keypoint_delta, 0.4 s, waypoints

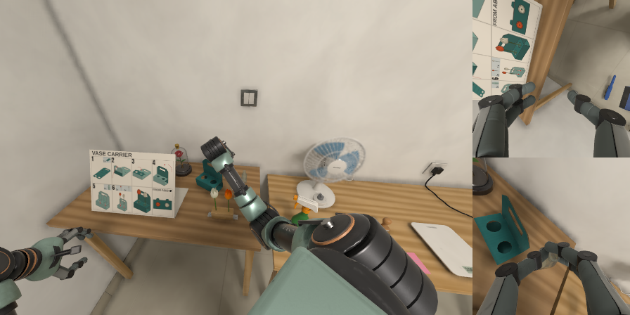R -53 458 631, 10 70 71, 76 -51 39, 1, tips 0 -11 145, 12 -2 142, -12 16 147. L -471 510 234, -8 82 57, 19 58 -79, 50, tips 0 34 145, 12 -33 146, -12 -33 146. Base. Head -43 35. Camera 664, 0 58 82, 100 0 0

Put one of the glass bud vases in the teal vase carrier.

R418521471507476522501480514t500513494i500498499m500483493 L499500500499498504500503497t500500500i500500500m500500500 B500500500
